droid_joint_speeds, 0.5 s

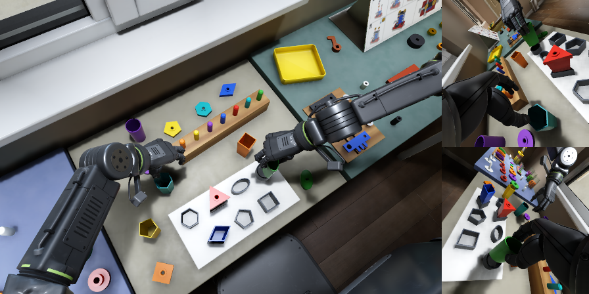R joints 108 51 -121 131 73 -35 22, 399 -81 893, -1 -1 -100, 44 90 -1, 23, tips 13 22 104, 20 58 105, 5 58 105, -9 36 47, -18 35 43. L joints 98 46 -113 91 128 -48 -58, 526 144 884, 0 0 -100, -10 100 0, 52, tips 13 -7 104, 20 -71 105, 5 -71 105, -8 -34 55, -18 -33 50. Torso joints 664. Base. Camera 300 172 1535, 29 -24 -93, -54 -84 5

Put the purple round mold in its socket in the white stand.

[-0.22, -0.23, 0.27, 0.12, -0.59, -0.62, 1.23, 0.90, 0.000, 0.000, 0.000, 0.000, 0.000, 0.000, 0.000, 0.000, 0.000, 0.000, 0.000, 0.000, 0.000, 0.000, 0.000, 0.02, -0.19, -0.13, -0.33, -0.10, 0.30, 0.59, 0.36, 0.000, 0.000, 0.000, 0.000, 0.000, 0.000, 0.000, 0.000, 0.000, 0.000, 0.000, 0.000, 0.000, 0.000, 0.000, -0.002, 0.000, 0.000, 0.000]
